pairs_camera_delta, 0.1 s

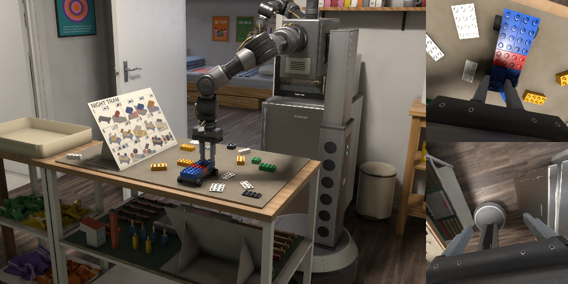R 271 -469 2513, 0 96 29, 49 -25 83, 110. L -21 63 1693, 0 96 29, -88 -14 45, 32. Base. Camera 637, 0 -96 -29

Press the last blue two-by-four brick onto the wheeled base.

R: position x=+0 y=+0 z=+0 | L: position x=+1 y=-3 z=-1 | base forward=+0 left=+0 turn_left=+0.0
